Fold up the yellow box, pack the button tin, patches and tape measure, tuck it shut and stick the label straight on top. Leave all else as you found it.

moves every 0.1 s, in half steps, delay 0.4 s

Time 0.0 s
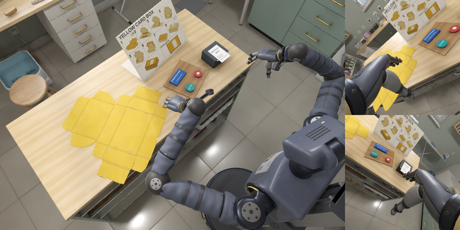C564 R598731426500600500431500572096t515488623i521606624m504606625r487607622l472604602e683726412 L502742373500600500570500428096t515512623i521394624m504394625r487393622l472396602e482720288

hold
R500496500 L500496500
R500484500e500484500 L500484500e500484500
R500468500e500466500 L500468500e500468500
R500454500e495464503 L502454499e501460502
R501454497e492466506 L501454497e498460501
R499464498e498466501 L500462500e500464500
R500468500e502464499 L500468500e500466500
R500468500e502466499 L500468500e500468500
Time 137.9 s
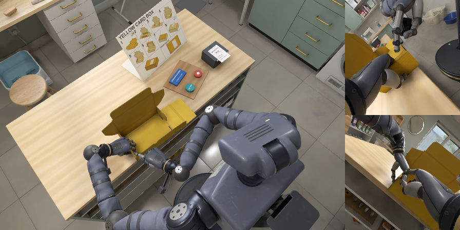C564 R463776324458586527427450547000t532578594i529610621m505540564r490537559l478537554e542748369 L440787336518598511415521452002t517455620i519438625m504440624r488441621l473441609e443746253

R493522504i500497501e516518492
R493524507i500495502e514516493
R493522507i501494502e509510496
Ri500491504
R493516507498500494500i500489505
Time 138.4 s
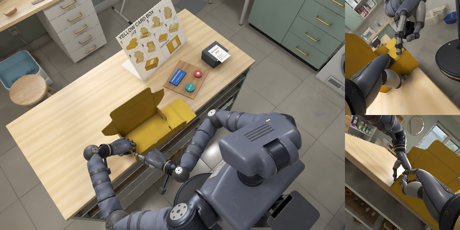C564 R462779324457586528428449546000t532578594i529615619m505540564r490537559l478537554e546753367 L440787336518598511415521452002t517455620i519438625m504440624r488441621l473441609e443746253

R493516507i500488505
Ri500487505
R493522507496500491500i500489504
R494528509495500489500i500488505
R494532509495500489500i498484506
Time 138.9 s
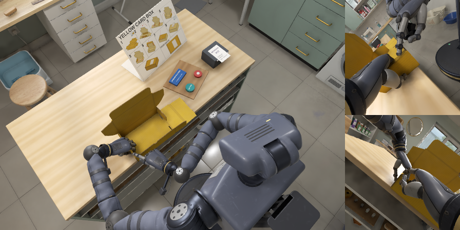C564 R462780324455585528429447546000t532578594i529617618m505540564r490537559l478537554e547754366 L440787336518598511415521452002t517455620i519438625m504439624r488441621l473441609e443746254

R497534509494500487500i497482507
R498536511i496480508
R498536511496502486500i495479508
Ri494478509
R503524512496504491500i493477508
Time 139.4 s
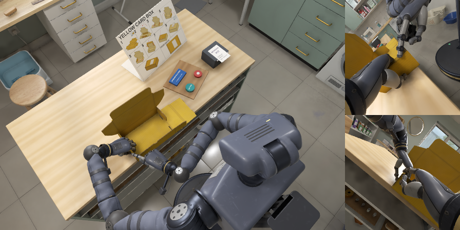C564 R462782324456586526427449546000t532578594i533620617m505540564r490537559l478537554e548754366 L440787336517598511415520452002t517455620i519438625m504440624r488441621l473441609e443746254

R502524513i492476509
Ri491476509
R502522511i490475508
R498508504i489474508e504510488
R493492497i489475508e505516478
R494478494496500493500i490476507e505516478
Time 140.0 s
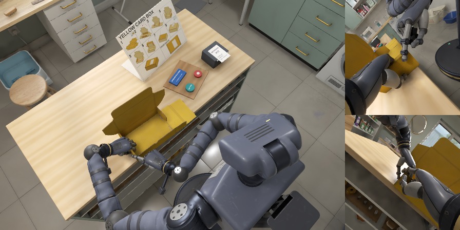C564 R461783324458587525426451546000t532578594i536616618m505540564r490537559l478537554e548754366 L440787336517598510415520452002t517455620i519438625m504440624r488441621l473441609e443746254

R499466496494496492500i490479505e499504491
R506452508492490484500i492486502
R510444519488482474500i494493501
R515454538491468472500i496497500
R514472551494454473500i502508499
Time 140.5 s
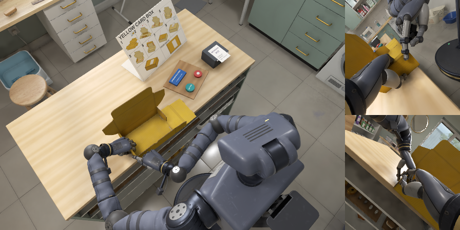C564 R460779322461589524424455546000t532578594i528599625m505540564r490537559l478537554e548756363 L440787336517598510415520452002t517455620i519438625m504440624r488441621l473441609e443746253

R513480556496448472500i506517496
R513480556496446472500i506517496e526436583
R512480554496446472500i504510497e524442568
R510484556496446472500i502505498e521450553
R506492553496446479500
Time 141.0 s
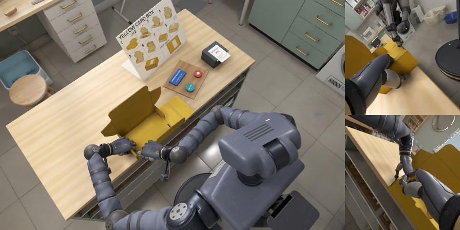C564 R465768329479597509405478523000t532578594i523595626m505540564r490537559l478537554e552747379 L440787336518598510415520452002t518455620i519437625m503440624r488442620l473442608e443746254

R498504552493446490500
R487526542489446505500
R476544533488448518500
R473556525487458520500
R473562518489468517500
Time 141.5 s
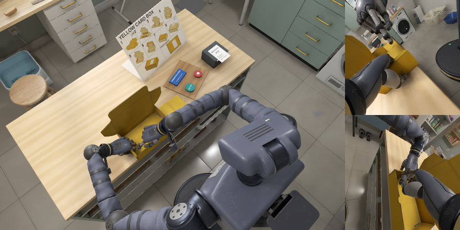C564 R470763343499600502404500472000t532578594i528610621m505540564r490537559l478537554e558734394 L440787336518598511415521452002t518454620i519437625m503440624r488442620l473442608e443746254

R476566504495482511500
R479566494
R482562491
R481554489
R482542491
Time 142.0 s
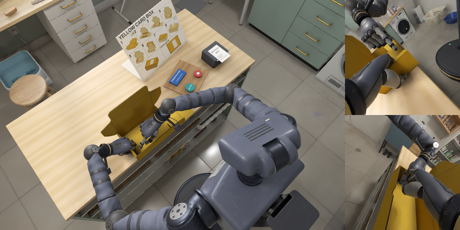C564 R465776349487599489423483438000t532578594i528610621m505540564r490537559l478537554e563740392 L440787336518598510415521452002t518454620i519437625m503440624r488442620l473442608e443746254

R482530491
R487524494
R491520497
R493518500
R493524500
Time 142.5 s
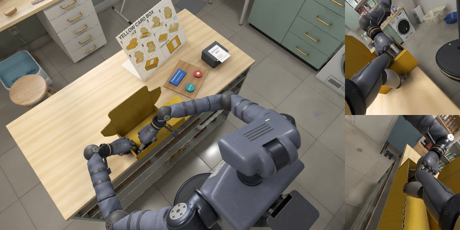C564 R461789346486598489424482437000t532578594i528610621m505540564r490537559l478537554e560745386 L440787336518598511415521452002t518454620i519437625m503440624r488442620l473442608e443746254

R493524500
Ri500501500
hold
hold
L496530498
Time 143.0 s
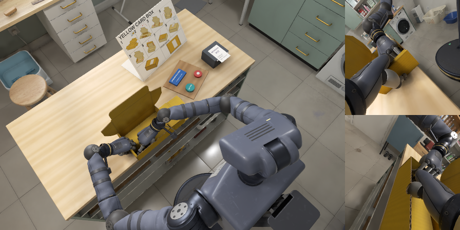C564 R460792345484598488424480438000t532578594i529608621m505540564r490537559l478537554e560746385 L440787337517598510415520451002t518455620i519437625m503440624r488442620l473442608e443746254

L496526498t502476487i501521492m501509497
L497522499t501482492i501517494m501507498r500501500l499499500
R493520497 L497518499t500488496i501512497m501505499
Ri499502500 L498516497t500496498i500504499m500502499r500501500l500500501
L498512497t500499499i499500500m499500500r500499500l501500500
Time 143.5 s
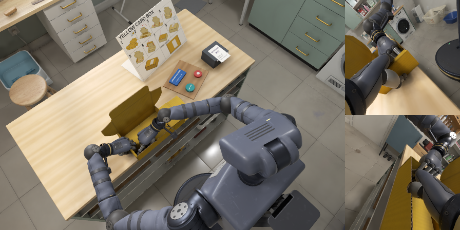C564 R459792345483598487425479438000t532578594i529608621m505540564r490537559l478537554e560747385 L440787337517598510415520451002t518455620i519437625m504440624r488442620l473442608e443746254

Ri499502500 L499508498t500501499i499498500m499498500r500498500l501499500
R496518498i498501500 L501502502t500499499i499499500m500499500r500499500
Ri498499501 L502486503499498498500t500499500i500498500m500498500r500498500l500498500
L503468505500494500500t500503500i500495500m500495500r500495500l499494500
L502450503499490503500t499510501i501496500r500493500l500491500
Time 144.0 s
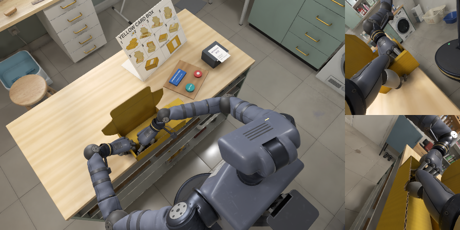C564 R459792344484598487425479438000t532578594i530612621m505540564r490537559l478537554e560747385 L440787336517598509415519451006t517458621i519436625m503439624r488441621l474441609e443746253

L502438503499488503500t498511502i501499500r500494501l499492500
Ri499498501 L501436504498488504500t498513502i501499500m501497501r500495501l499493500
Ri499496502 L496444498499486503500i501497500m501495501r500495501l499494500
Ri500495502 L469470475507478493500t500507501i501494500m500493501r500493500l500493500
Ri500493503 L441500450517470482500t500502500i501496500m500496500r500496500l500497500
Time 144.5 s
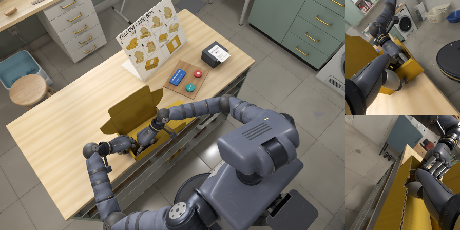C564 R459793344484598487425479438000t532578594i528615620m505540564r490537559l478537554e560747385 L441777337515598509418517445023t516470623i520432625m503434624r488433621l473432609e441744251

Ri500492503 L423526434524464475500t500508500i500491500m500491500r500491500l501494500
Ri499491504 L421538432527464475500i500493500l500494500
Ri499490504 L450530457516478485500e520506453
Ri499489504 L483512485l500497500
L498504501500500500500l500498500
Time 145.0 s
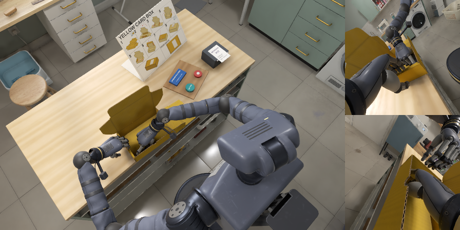C564 R458793344484598487424480438000t532578594i529616619m505540564r490537559l478537554e559747385 L431771328521595523436531430041t515481624i521425626m504425625r488425622l473423609e442743237

Ri500489504
Ri499487504 L498502501i500499500
Lt516492501i501490500m500496501r500499500
Ri499486504 Lt541472494i502471495m500481503r499488500l499497500
Ri499486505 Lt552450478i504453483m500455496r497467497l495488497
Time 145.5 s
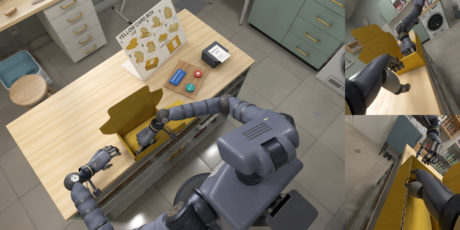C564 R458793344484598487424479438000t532578594i529614620m505540564r490537559l478537554e559747385 L424774323525591533445541427052t515487624i521420625m504420625r488419622l473417609e445744231

Lt535436461i504453475m500441481r496450485l491473488
Ri499485505 Lt495434455i503473482r496456480l490471483
Ri499484505 Lt484458469r498477486l493475481
Lt487482487i501494494m500490491r499490491
Ri499484505 Lt495496497m500492493r499493493
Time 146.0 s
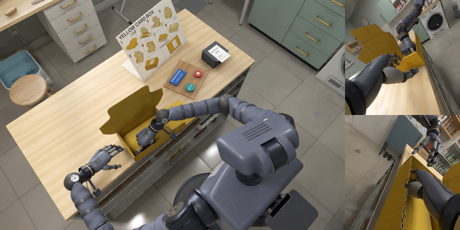C564 R458792344484598487424479438000t532578594i529613620m505540564r490537559l478537554e559747385 L424774323525591532445541427051t572438604i525371610m504372622r485384618l468402605e445744231

Ri499483505 L499504503t498499501l499498498
L501518509500506500500
L501532516500512500500i500499499m501499499
Ri499483505 L502538521500514500500
Ri498482505 L500536519500514500500m500499498
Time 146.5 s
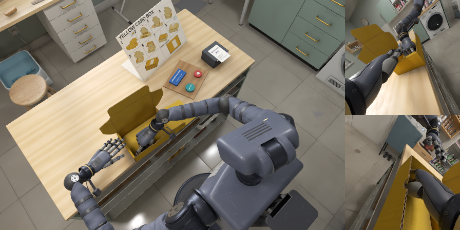C564 R458792344484598487424479438000t532578594i529612621m505540564r490537559l478537554e559747385 L424774323525591532445541427030t557396574i527357598m504346602r482355598l460377586e445744231

L501524512
hold
Ri498481505 Lm500499498
Lm500499498
Lm500498497
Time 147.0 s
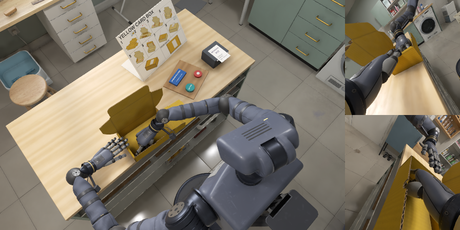C564 R458792344484598487424479438000t532578594i529611621m505540564r490537559l478537554e559747385 L425783327528591530438541434030t556396575i527356597m504347603r482355597l460377585e444747240

hold
Lm500497496
Ri498481505 L497502502
R506518506
hold
Ri498481505
hold
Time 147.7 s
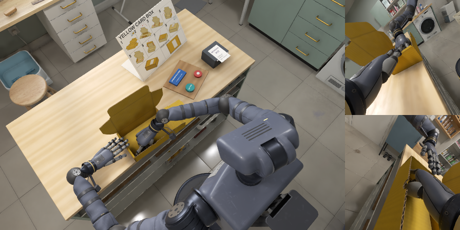C564 R458792344484598487424479438000t532578594i529611621m505540564r490537559l478537554e559747385 L425783327528591530438541433029t556396575i527356597m504349606r482355597l460377585e444746240

R506520506i498480505 L502504503
R506522506 L507512507
R505524504 L507518507
L503520505
L499520503
L498522501
L498526501m500499498r500499499
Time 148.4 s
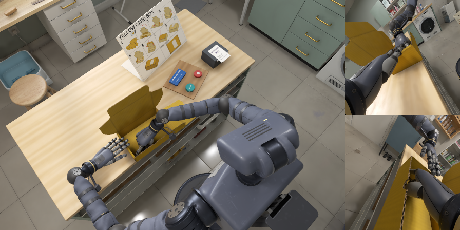C564 R458792344483598487424479438000t532578594i529610621m505540564r490537559l478537554e559747384 L426784328528591530438541433029t556396575i527356597m504349606r482355597l460377585e445747241

R503526505i499481504 L498528501m500500499r500499499
L498532501m500501500
R503526505506498491500 L498536501i500502503m500502502
L500536500i500503504m500503502
Li500504505m500504503r500503504
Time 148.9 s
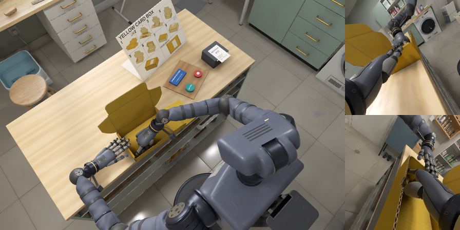C564 R458792343483598486424478438000t532578594i528610621m505540564r490537559l478537554e559747384 L426787328529590532438543434032t556396575i527355595m504344599r482352594l460377585e446749242

Li500505507m500505504r500504505
Lr500506507
Lm500504503
L499526498i500509512m500505504r500509511
L497532499i500510513m500505505r500511512
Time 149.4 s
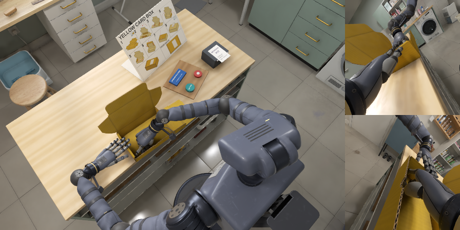C564 R457792343483597486425478438000t532578594i528609621m505540564r490537559l478537554e559747384 L426789329530589534439545435035t556396575i527351589m504342596r482349590l460377585e447750243

R503526505i500482505 L497538499i501511513m500504505r500512512
R502526503 L499544498m500504506r500512513
L498548497i501512513m500504506r500514514
L497552495i500513514r500513514
R501526504 L497552495i500514515m500505508r500513515
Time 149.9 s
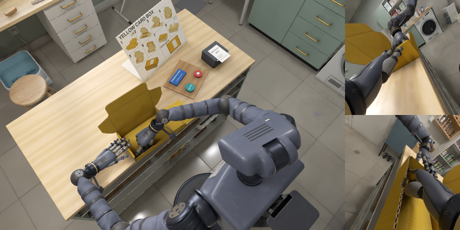C564 R457792343483597486425478438000t532578594i528609621m505540564r490537559l478537554e559747384 L426789329530589535438546436033t556396575i527351589m504347599r482351591l460377585e447750244

Ri500482505 Li500515516r500514516
Li501515517r500517518
Ri500483504 L496550493481500508500i501516517
Li501516517m500508510r500517518
Li501516517m500509511r500518518
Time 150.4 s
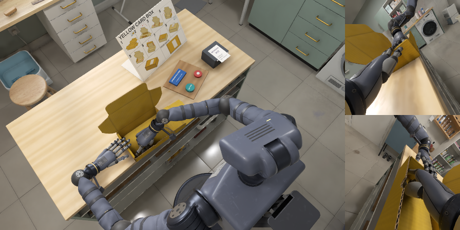C564 R458792343483597486424478438000t532578594i528609622m505540564r490537559l478537554e558747384 L427790329531588537439548437034t556396575i527352590m504342595r482350590l460377585e447750245

R499526503 L494548492478498510500i500516518m500509511r500518518
Ri501484504 L493544490472498516500i500517518m500510512r500518518
R498524501 L491542487467498519500m500511513r500518518
R497524502 L490542488466498520500i500518518m500512513r500518518
R496524501 L488544486467498522500i500518518m500511513r500516516
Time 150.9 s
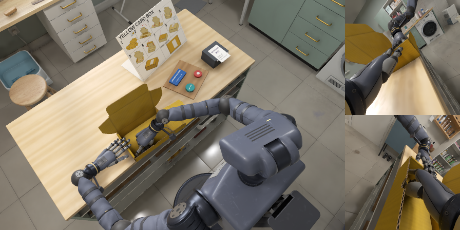C564 R457792343483598486424478438000t532578594i528609622m505540564r490537559l478537554e558747384 L427790329531587537439548438033t556396575i527354592m504343598r482352593l460377585e447750245

R496522501i501487503 L488546486467498522500i500519518r500517517
L488550486467498519500i500519518r500518517
Ri501489503 L490554488i500519518m499512513
Lm499512513r500518517
Ri501490503 Li499519518m499512512
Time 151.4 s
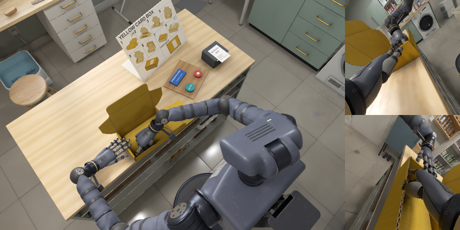C564 R457792343483598486424478438000t532578594i529607622m505540564r490537559l478537554e557747383 L425787328522593528435535433032t556396575i527355595m505344599r482354595l460377585e445747241

Ri501491503
L492554488473498510500i499518517
Ri501492502 L493542490i499517516m500510509
R499522503 L493532490i500517516m500509508
L493524493i499517516
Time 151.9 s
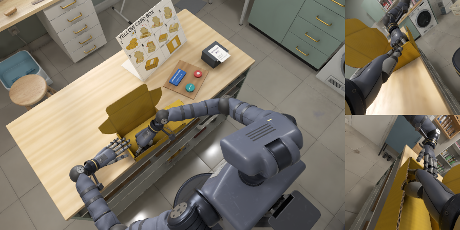C564 R457792343483598487424478438000t532578594i529607623m505540564r490537559l478537554e557747383 L425786328519595526434532432030t556396575i527356596m504348604r482355597l460377585e444746241

R499520503i501493502 L493514493i500515513m500504504r500516514e489484495
R502518503 L496508493i499515512r500513511
Ri501493502 L493498493487498506500
Ri501493502 L491486489492500503500i500508505m500493494r500508506
L487470487497500499500i500505503m500491492r501505504
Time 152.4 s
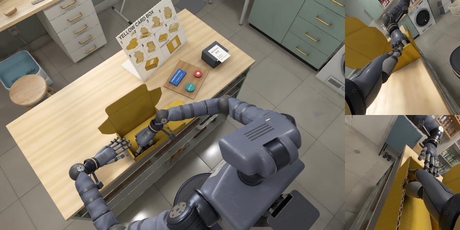C564 R457792343483598487424479438000t532578594i529608622m505540564r490537559l478537554e558747384 L425783327518596521433528431023t556396575i527361603m504355610r482360603l460377585e443745240

R503516501i500492503 L485454484502498496500m500493493r501502501
R506514501i499491503 L487458487502498496500i500496497r500490491
L494480494501500497500i500487490r500488489
Ri499491503 Li500486488m500501500
Lr500495495
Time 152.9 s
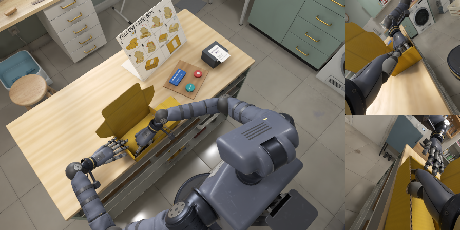C564 R457792343484598487424480438000t532578594i530610621m505540564r490537559l478537554e558746384 L423776325518596520434527430022t556396575i526373611m504347603r483369610l460377585e441741237

Li500496495m500501500r500497497
Lm500495494
R504512502i499490504
R504504507
R509494518506498494500
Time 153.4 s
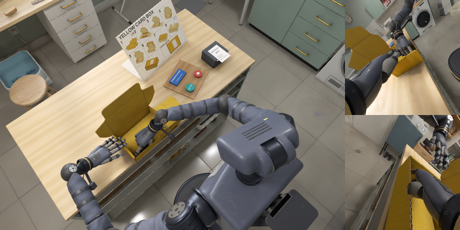C564 R457792343484598487424480438000t532578594i529611621m505540564r490537559l478537554e558746384 L422773324519596520434528430026t556396575i526358598m504353609r482356598l460377585e440740237

R522482541511494488500i499491503
R534474562517490482500i498492502
R544478569517488482500i499497500 Lm500501500
R547486565513488484500i500506498 Lm500497496
R551498555508494490500i501509497e534478530
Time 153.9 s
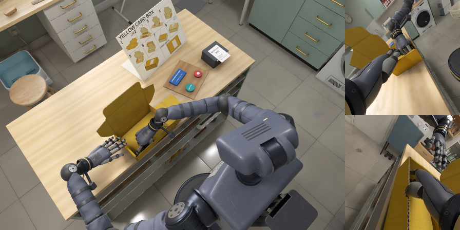C564 R459790347489599490425485436000t532578594i529604624m505540564r490537559l478537554e558744387 L422773324519596520434528430028t556396575i526357597m504350606r482355598l460377585e440740237

R553506544
R548510526502498499500
R536508507
R519504500i500501500
hold
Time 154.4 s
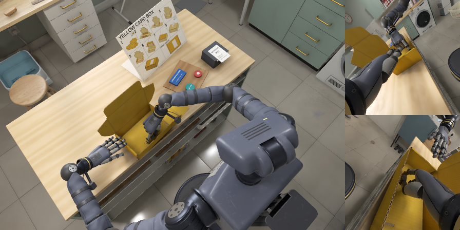C564 R473787364500600500429500430000t532578594i529609622m505540564r490537559l478537554e566737395 L422773324519596520434528430028t556396575i526357597m504350607r482355598l460377585e440740237

hold
hold
hold
hold
R502500499
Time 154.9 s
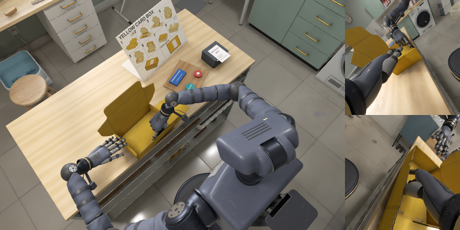C564 R478788365500600500430500429000t532578594i529610622m505540564r490537559l478537554e571737397 L422773324519596520434528430028t556396575i526357597m504350606r482355598l460377585e440740237

R503498498
hold
R502500499
hold
hold
hold
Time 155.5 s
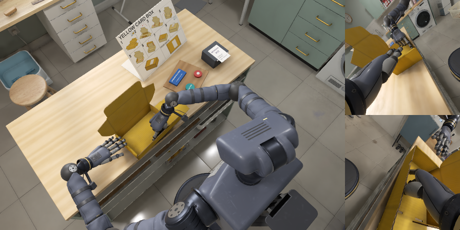C564 R478788365500600500430500429000t532578594i529610622m505540564r490537559l478537554e571737397 L422773324519596520434528430028t556396575i526357597m504350606r482355598l460377585e440740237

B498500500
B496500500
B495500500
B494500500
B492500500
B491500500
Rt501501501 B490500500
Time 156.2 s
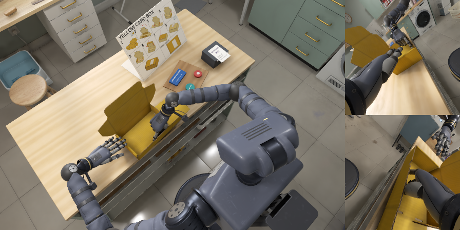C564 R479788364500600500430500429000t532578594i529610622m505540564r490537559l478537554e572737396 L423773323519596520434528430028t556396575i526357597m504350606r482355598l460377585e441740236

B490500501
R502500499 B490500501
B491500500
B492500500
Rt500499500 B492500500
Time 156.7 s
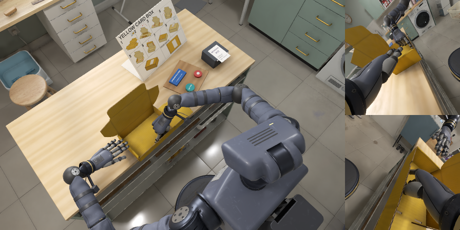C564 R482788361500600500429500429000t533578595i529610622m505540564r490537559l478537554e575737392 L426773320519596520434528430028t556396575i526357597m504350606r482355598l460377585e445740233

Rt500499499 B493500500
B495500500
hold
hold
hold
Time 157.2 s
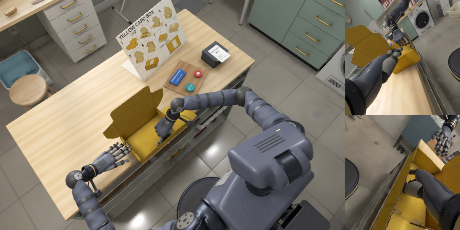C564 R485788357500600500430500429000t533579595i529610622m505540564r490537559l478537554e578737389 L429773316519596520434528430028t556396575i526357597m504350606r482355598l460377585e448740229

Lt503502501i500502502
Lt519519512i498509511m500502501r500502502l500501500
Lt521547530i497521519m500518512r502511510l502503504
Lt498575543i496529521m500533516r503521517l505506507
Lt455588538i496527516m500535513r504526517l508511512
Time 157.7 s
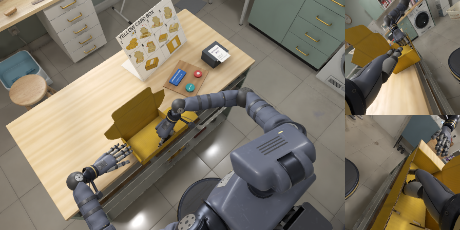C564 R486788356500600500430500429000t533578594i529610622m505540564r490537559l478537554e579737388 L430773315519596520435528430028t556396575i526357597m504350606r482355598l460377585e448740229

Lt446568519r503519511l509512511
Lt461539503m500511502r502517507
Lt484517497
Lt490506498l501503502
R501478504 L506474506t494490500i500508501m500509499r500510501l502509506
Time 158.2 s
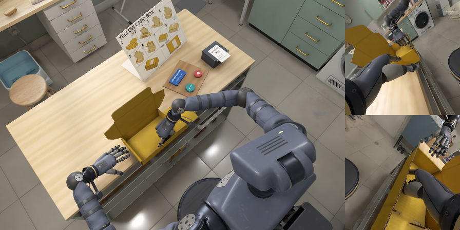C564 R486788356500600500430500429000t533578594i529610622m505540564r490537559l478537554e579737388 L430773315519596520434528430082t547486625i521392623m504387625r486381617l467387596e448740229

R502440511 L517428518498500501500t496489501i500512502m500512500r500512500l501511507
R505414516 L536422541493500507500t499488501i500513501m500511500r500511500
R510408519500502500500 L564458568484500515500t499488500i500511500m500512500r500511500l501508503
R535426525500508500500 L580490588481500518500t500489500i500510500m500512500r500512500l500511503
R575458534499518498500 L582502595479500519500t500491500i500509500m500512500r500512500l500513502
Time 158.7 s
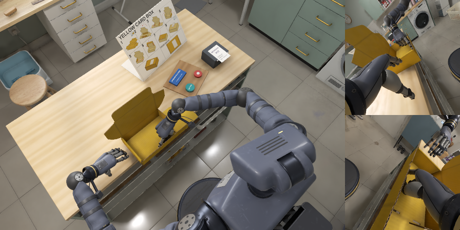C564 R486784357500600500430500429000t533578594i529610622m505540564r490537559l478537554e579735390 L430769316519596520435528430090t516505624i521400625m504399625r487399622l472398603e447739229

R605484539499526498500 L576524586482500519500t500490500i500510500m500512500r500512500l499509500
R616496538498528501500e635480512 L569554572487502516500t500491500i500511500m500511500r500511500l500506498
R617498535500528500500e640472501 L554580553491504511500t500492500i500505500m500505500r500505500l500501499
R616500534499528498500e636464489 L537596538494504506500t500497500i500504500m500503500r500503500l500503500
R599514530499524498500 L524586522498504504500t500499499i500504499l500503500
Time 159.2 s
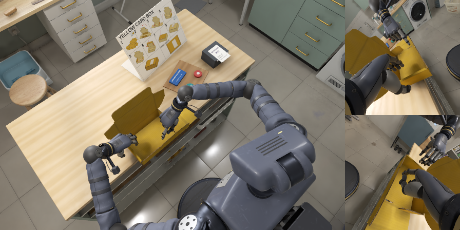C564 R497766364500600500423500436000t533578594i529610622m505540564r490537559l478537554e595728396 L448762337504600504432506427056t515488625i521418626m504419625r488418622l473419611e445739249

R574536525499518498500 L510558508t501491498i500508499m500504499
R543560517499512498500 L501536502t500499500i501500500m499500500
R513576508 L499530498
R498566501 L499524498i500497500
R496532501 L498520497m500499500
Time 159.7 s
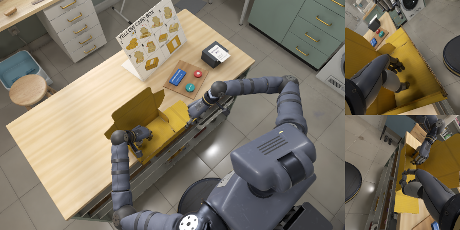C564 R527768373499600500409499458000t533578594i529610622m505540564r490537559l478537554e629720393 L459783348496600496429495429037t515479624i521428625m504427625r488427622l473424609e451746258

Li500496501m500498501
Li500495502
Li500494502m500497501
R498500501 Li500493502m500496501
Li500492502
